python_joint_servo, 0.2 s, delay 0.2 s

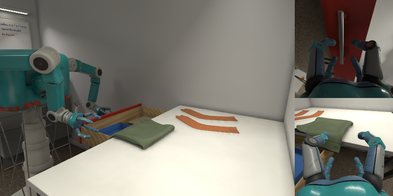R joints 106 2 -138 109 20 -94 -62, 486 -56 848, 97 10 -21, -8 -72 -69, 89, tips 0 -51 123, 51 0 123, 0 51 123, -51 0 123. L joints 1 82 -87 106 -94 -69 20, 244 449 719, 94 -21 -26, 33 66 68, 56, tips 0 35 123, 34 0 123, 0 -34 124, -34 0 123. Torso joints 406. Base. Camera 1026 -749 1177, -35 91 -21, 93 36 2
right.servo_j([1.845, 0.040, -2.415, 1.907, 0.344, -1.647, -1.074])
right.gripper.move(0.089)
right.move_thumb(0.000, -0.051, 0.123)
right.move_index(0.051, 0.000, 0.123)
right.move_middle(0.000, 0.051, 0.123)
right.move_ring(-0.051, 0.000, 0.123)
left.servo_j([0.022, 1.425, -1.511, 1.854, -1.643, -1.201, 0.353])
left.gripper.move(0.056)
left.move_thumb(0.000, 0.035, 0.123)
left.move_index(0.034, 0.000, 0.123)
left.move_middle(0.000, -0.034, 0.124)
left.move_ring(-0.034, 0.000, 0.123)
torso.move(0.406)
base.move(0.000, 0.000, 0.000)

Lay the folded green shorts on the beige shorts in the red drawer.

left.servo_j([-0.002, 1.567, -1.499, 2.045, -1.630, -1.209, 0.301])
left.gripper.move(0.059)
left.move_thumb(0.000, 0.036, 0.123)
left.move_index(0.036, 0.000, 0.123)
left.move_middle(0.000, -0.036, 0.123)
left.move_ring(-0.037, 0.000, 0.123)
